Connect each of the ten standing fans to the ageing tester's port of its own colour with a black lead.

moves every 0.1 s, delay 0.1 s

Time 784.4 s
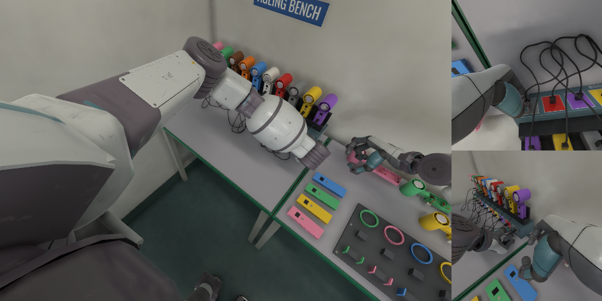C555 R611651346451587510520500598020t524530633i526586635m509554593e647597201 L590674385536520591488404526000t521453652i525432655m509444579e482574366

L504501505502501502500e508496499
L504500505495499495500
L504500506498500498500
L504501506505501505500
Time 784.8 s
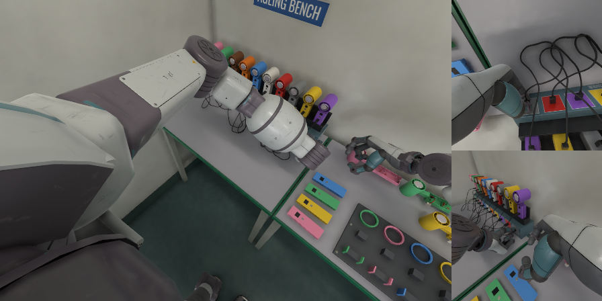C555 R611651346451587510520500598020t524530633i526586635m509554593e647597201 L590674385536521591489404526000t521453652i525432655m509444579e482574366

L504501506502501502500
L505500506495499495500
L504501507498500498500
L504502507505501505500
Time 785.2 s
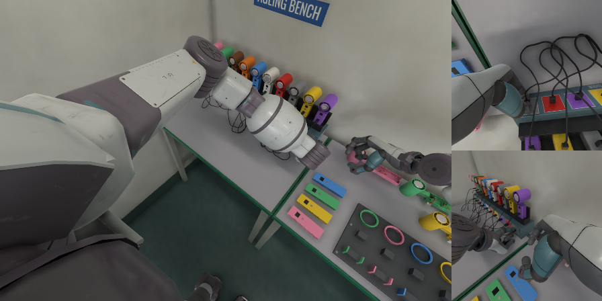C555 R611651346451587510520500598020t524530633i526586635m509554593e647597201 L590674385536521591489404526000t521453652i525432655m509444579e482574366

L505501507502501502500
L506500507495499495500
L505500507498500498500
L504501507505501506500e516496496
